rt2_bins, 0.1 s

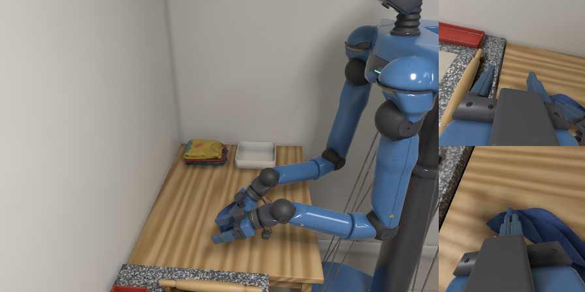R 556 75 49, 66 27 -71, 38 -93 0, 4. L 571 257 156, 91 0 -42, 0 -100 0, 71. Base. Camera 422 1095 937, 13 -87 -48, -99 -13 -5

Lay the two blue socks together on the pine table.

0 127 131 125 128 128 128 246 128 128 128 128 128 128 64 128 128 128
